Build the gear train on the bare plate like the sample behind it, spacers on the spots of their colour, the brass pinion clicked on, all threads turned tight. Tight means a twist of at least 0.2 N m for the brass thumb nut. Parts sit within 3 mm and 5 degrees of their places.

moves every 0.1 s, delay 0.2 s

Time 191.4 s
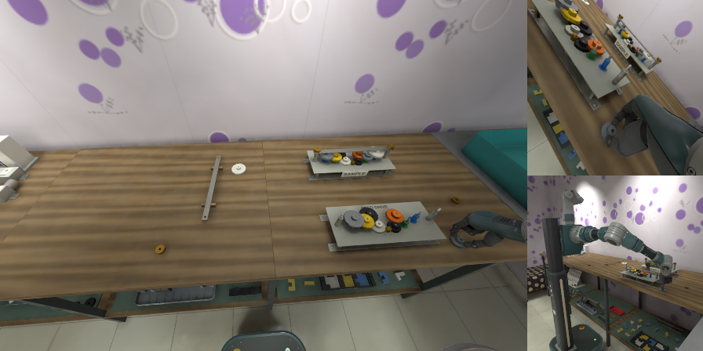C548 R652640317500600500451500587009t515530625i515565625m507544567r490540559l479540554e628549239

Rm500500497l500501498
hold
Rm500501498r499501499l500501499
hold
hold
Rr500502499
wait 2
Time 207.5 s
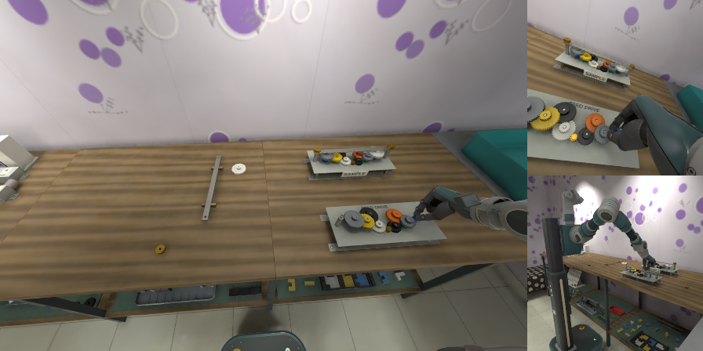C548 R612618325479598505519499598000t515540625i516553626m506543574r490540566l479539559e622519236

Rt501506498i501494498m500500497r500500497l500500497
R497497499r500500497
R497491499m500500497r500500497
R498481499t500504499i500499500m500500499r500501499l500501499
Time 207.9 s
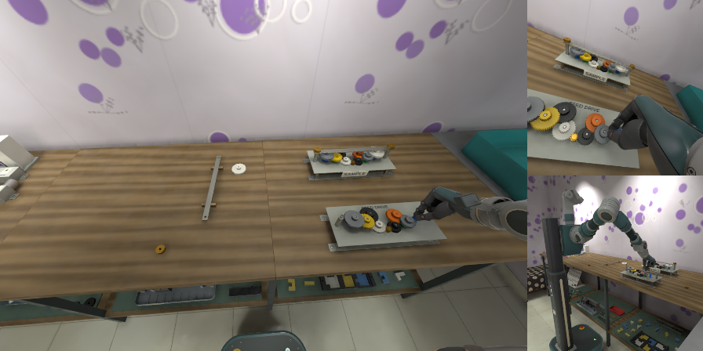C548 R612618325479598505519499598000t515540625i517550625m506543572r490540563l479539557e621518235

R498471499t500503499i500501500m500500501r500500501l500500501
R498465499t500504499m500500502r500500502l500500502
R498463500t501506498i501497499
R498467500t500504499i501500500
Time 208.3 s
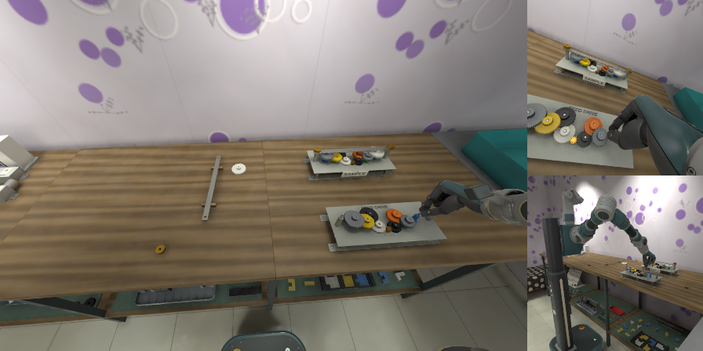C548 R612608325479598505519499598000t515539625i517551625m506543572r490540563l478539557e620517229

R498475500t500503499i500501500m500500501r500500501
R498485499l501500501
R499493499m500500501r500500501
Rm500500501
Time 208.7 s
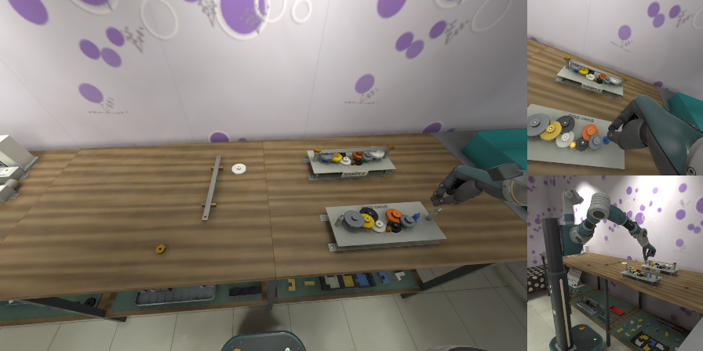C548 R612598325479598505519499598000t515539625i517550625m506543573r490540565l478539558e619515225

Rr500500501
hold
R498500500
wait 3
R499500501i500502500
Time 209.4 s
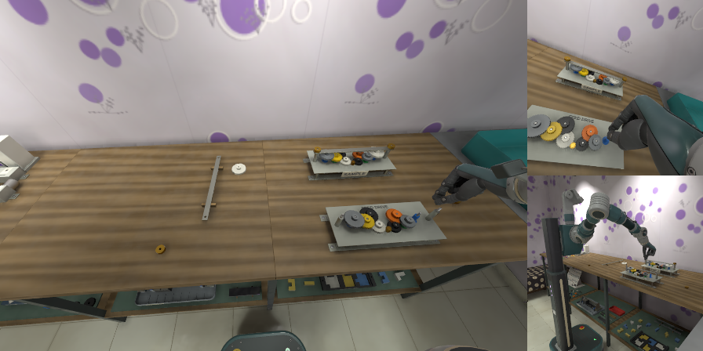C548 R612597325479598505519499598000t515539625i517550625m506543574r490540566l479539559e618515224

R498501502500499500500
R497502505500499501500t500503499
R495503508500499501500e507513505
R494505511500499501500e509518507
R494506513501498501500t500504499i500501500e510522509
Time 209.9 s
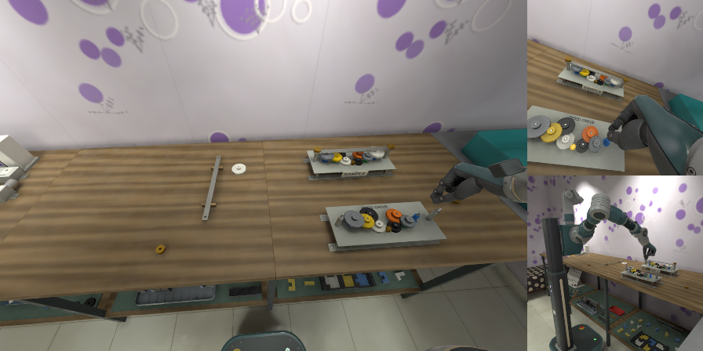C548 R611598327478597505518499598000t515539625i517550625m506543574r490540566l479539559e619516225

R492508516501498502500e511524512
R490509519500497502500e512527515
R488509523501497502500t500503499i500502500e512532518
R486509526501497502500e511534520
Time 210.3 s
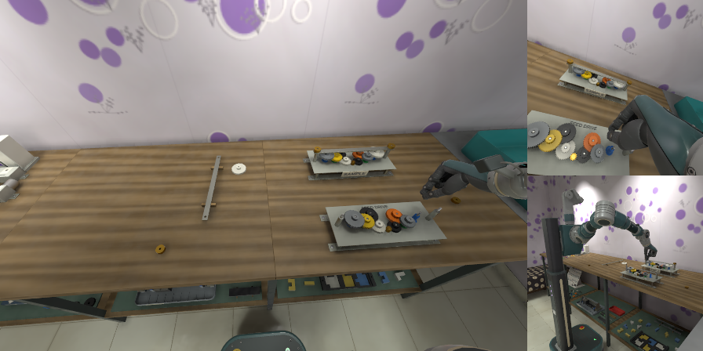C548 R609601332476597505516499599000t515539625i517550625m506543574r490540566l479539559e623524228

R484509529501497502500e509534525
R481508532501497502500i500501500e507535529
R478508535501498502500t500504499e505537531
R475507538501498502500
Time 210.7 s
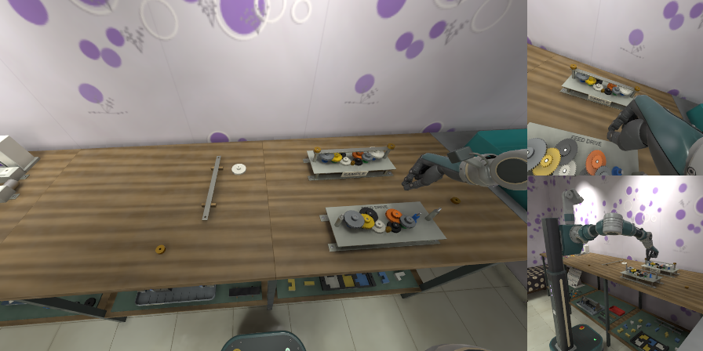C548 R603605344473596504511499599000t515539625i518550625m506543574r490540566l479539559e627537237

R472506540501498501500
R469504542502498501500t500503499
R465500543502499501500i499502500
R461498544502500501500
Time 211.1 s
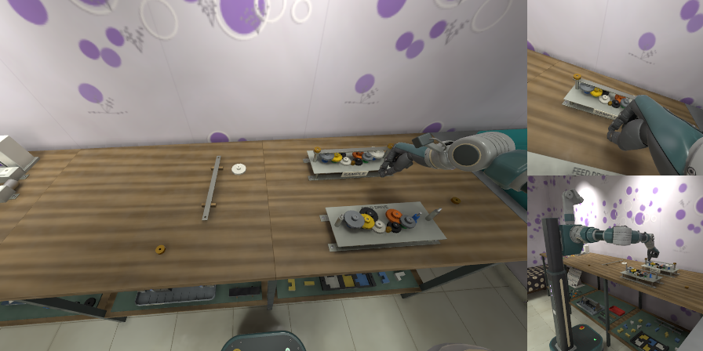C548 R593608359470595504508498600000t514539625i518550625m506543574r490540566l479539559e628552251

R457495544t500504499i500502500e480529549
R453494544
R450493542500501500500
R446495538499502500500
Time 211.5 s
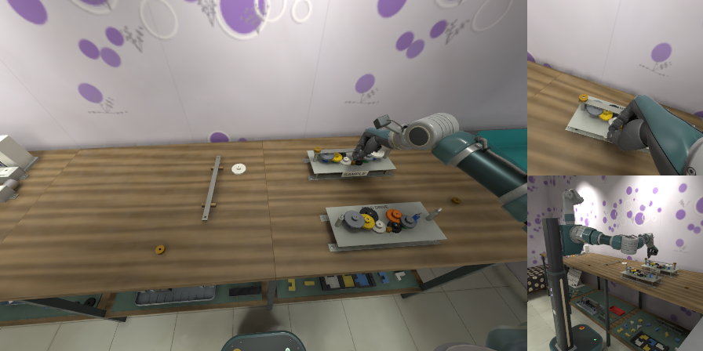C548 R578607378469595506507496600000t514539625i517550625m506543574r490540566l479539559e622566270

R444496534498503499500t500503499e461517548
R441498529496504498500e456515547
R439501524495504498500e452512545
R438503518494505497500e450508541
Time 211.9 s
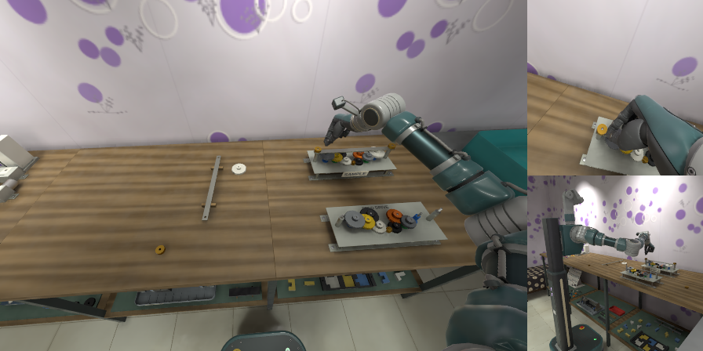C548 R556605393469595504510499599000t514539625i518550625m506543574r490540566l479539559e608574291

R439504513494506495500e448505537
R439503509494506494500e447502533
R440501505495506493500e446500529
R442498502496507493500r500500499
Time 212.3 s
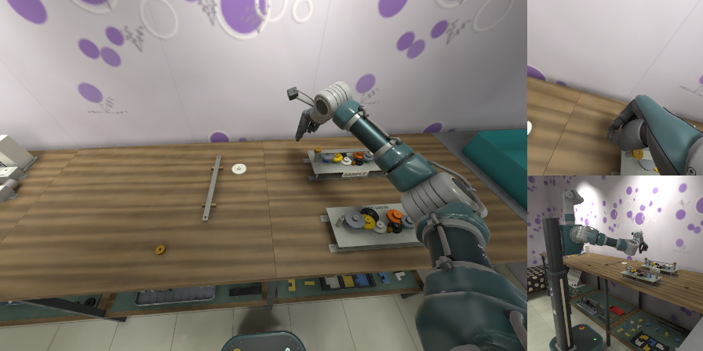C548 R532607400474597498518507598000t514539625i518550625m506543574r490540566l479539559e589577307

R445495499497507493500
R448493496498507493500
R451491493499506493500e451494513
R454490492500506493500e453494509
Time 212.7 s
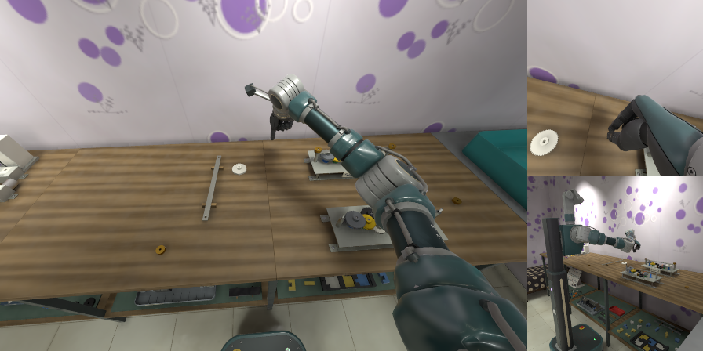C548 R508606401484599494529510595000t514539625i518550625m506543574r490540565l479539559e563575319

R458490491501506493500e457493506
R463489490502506494500e461491505
R468489489502505495500e466492503
R472490490501504495500e470493500
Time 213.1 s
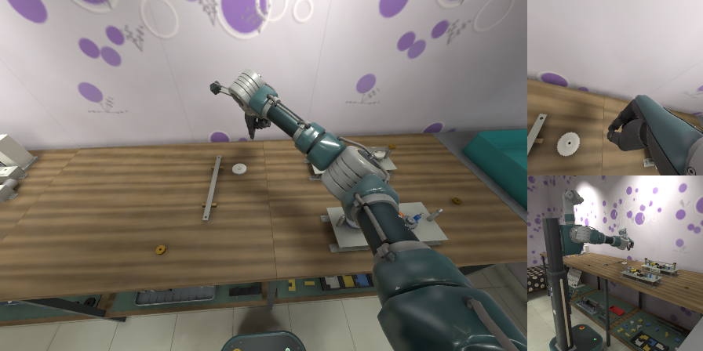C548 R493602398492600496536507593000t514539625i518550625m506543574r490540565l479539559e550573322

R476491491501504496500
R480492492502503497500
R486494493502502497500
R491496495
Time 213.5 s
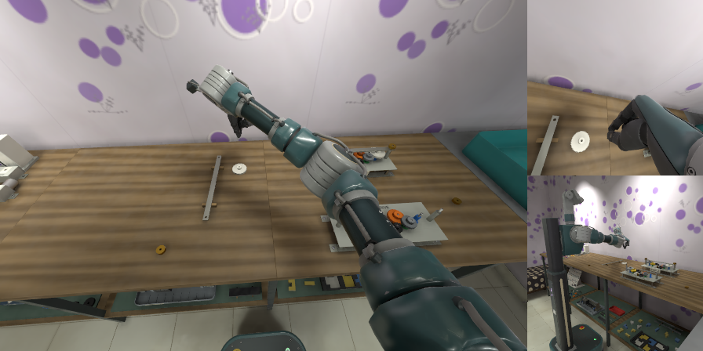C548 R482598395498600498542503591000t514539625i518550625m506543574r490540565l479539559e538570322

R495497497500501499500
hold
hold
hold
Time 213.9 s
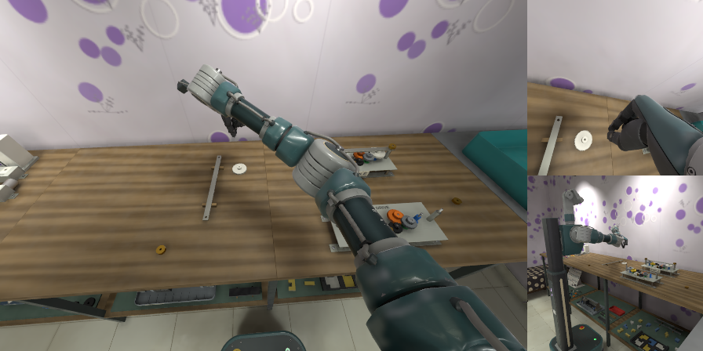C548 R479597394500600500544500590000t514539625i518550625m506543574r490540565l479539559e534569322

hold
hold
R500499498
R501499498
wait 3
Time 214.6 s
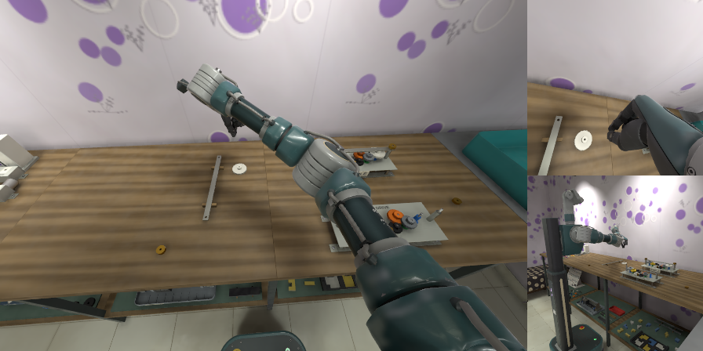C548 R480597394500600500544500590000t514539625i518550625m506543574r490540565l479539559e534569322

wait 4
R499508498
R499517498t500498499i499507501
R499531499t500491500i498514502r500500501
R500540500501500500500t500486500i498519501m500500501
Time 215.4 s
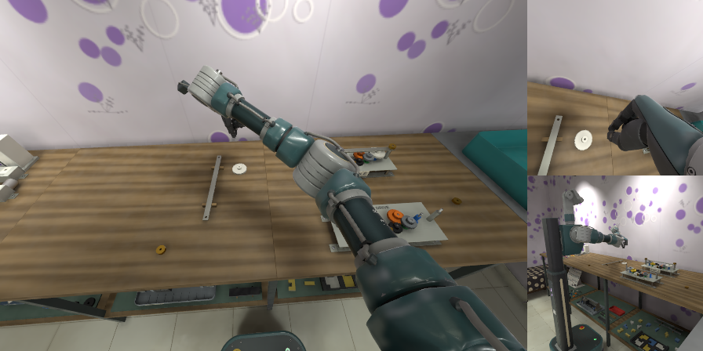C548 R480599394500600499544501590000t514538625i518550625m506543574r490540565l479539559e534569322

R500550499t500488500i498517500
R500552498i499509498
R499550498t500498500
R499545499
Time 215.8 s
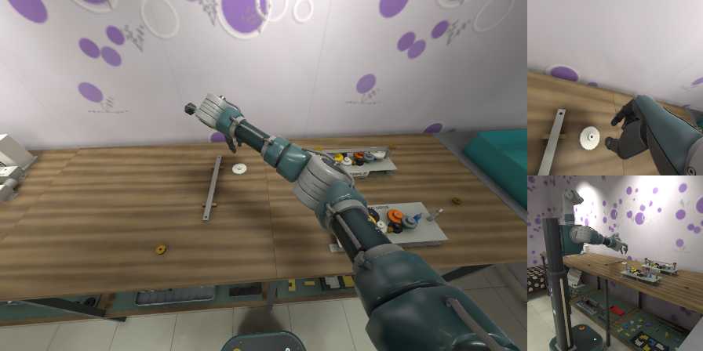C548 R480618394500600500544500590015t514525624i516568626m506543575r490540566l479539559e534580319

R499534499
R499523498t501501500
R500510499
R500504499
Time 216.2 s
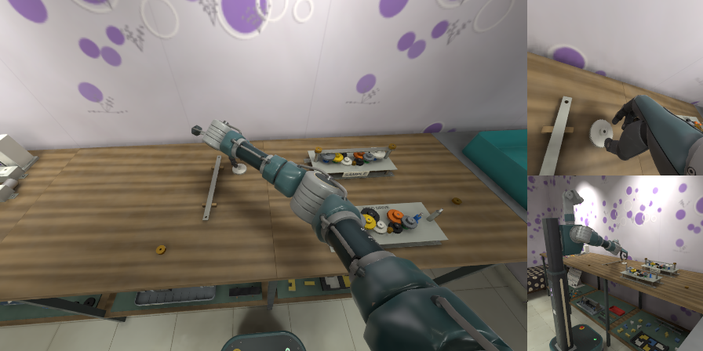C548 R479632394500600500544500590016t514525625i515568626m506543575r490540566l479539559e533586317

hold
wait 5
R499504500t500501500e498495502
R499509502e496494502
R500512502e496496501
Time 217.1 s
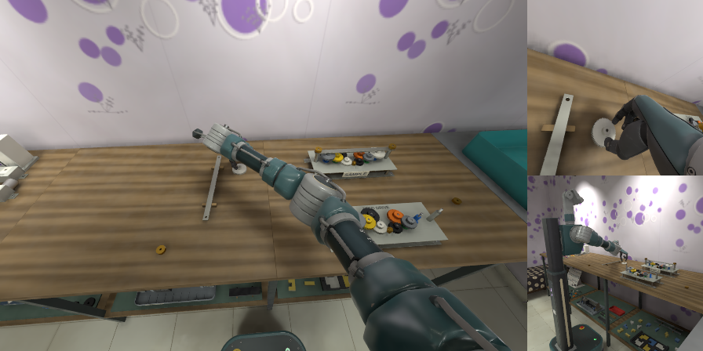C548 R479634394500600500544500590015t515526624i515568626m506543575r490540566l479539559e533586317

R499511500t500503500i500498500e496499500
R499507499t500505500i500496500e497499500
hold
Rt500505500i500496500
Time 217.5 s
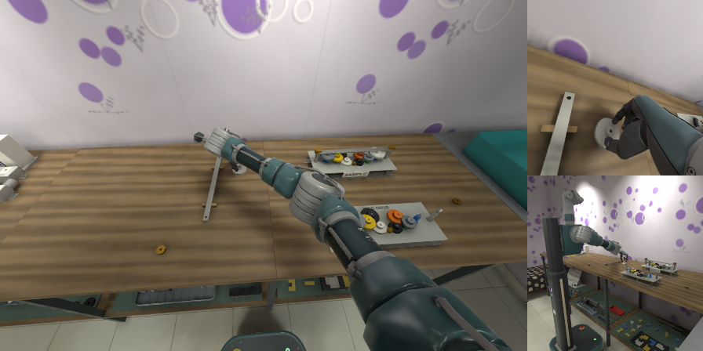C548 R479639394500600500544500590014t515527624i515568626m506543575r490540566l479539559e532586317

Rt499500500i500495500
Rt500499500i500494500
R500501499i500494500
Ri501493500
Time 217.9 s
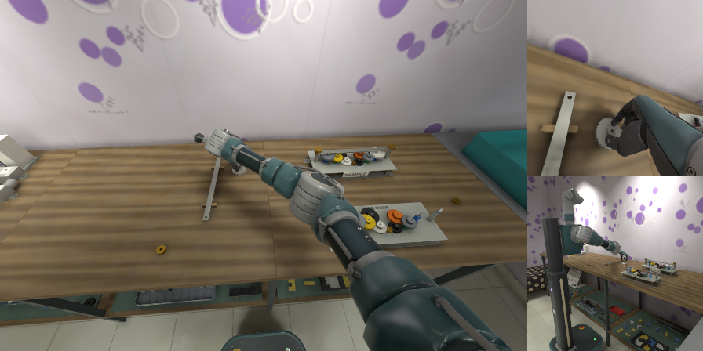C548 R479639395500600500544500590008t515531625i515565626m506543575r490540566l479539559e532585317

Rt500502500i500496500
Rt501507498i501495498m500500499
Rt501512497i501492497m500500497r500500497l500500498
Rt501515496i502490496
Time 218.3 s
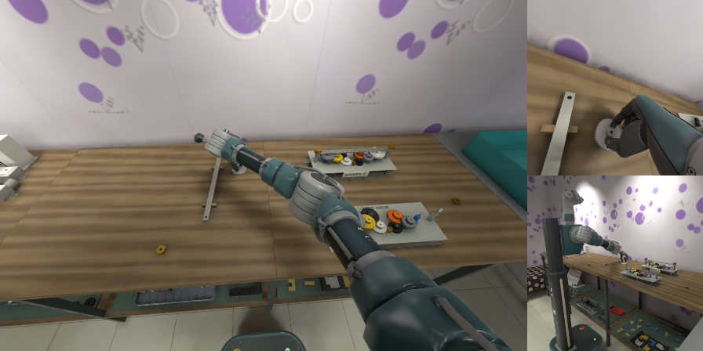C548 R479639395500600500544500590007t515528625i516558626m506543575r490540566l479539559e532585317

Rm500500497l501500497
Ri502489496m500500497r500500497
Rm500500497l501501498
Rm500500497r500500497l500500498
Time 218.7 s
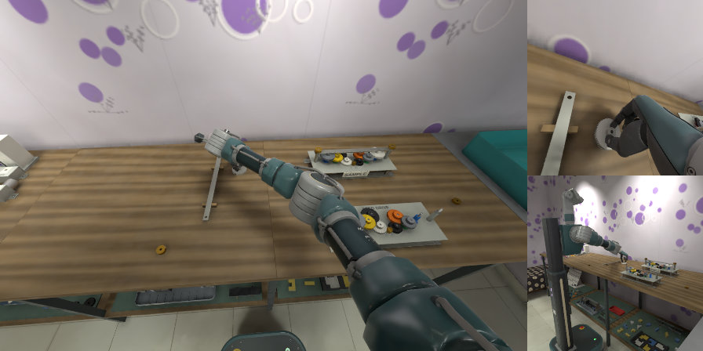C548 R479639395500600500544500590005t515531624i516558626m506544572r490540563l479539557e532585317

hold
R500499498m500500497r500500497l500500498
R501491498
R504482496m500500497r499501497l500501498
R518476491
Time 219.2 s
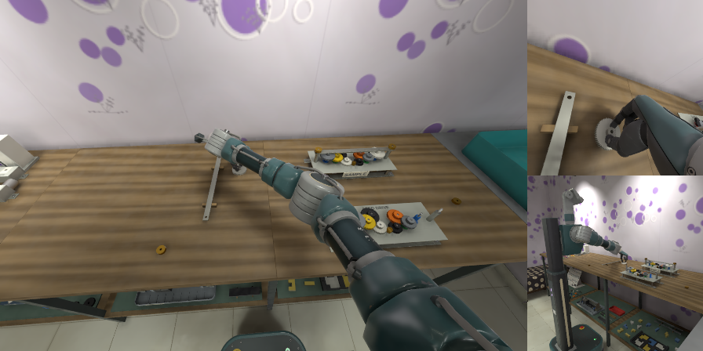C548 R479639395500600500544500590005t515531625i516558625m506544568r491540560l479539554e532585317

R534477483t503513496m500500497l500501499
R548482478
R553487475m500501498r500502499l500501499e561506493
R554491474e560504490
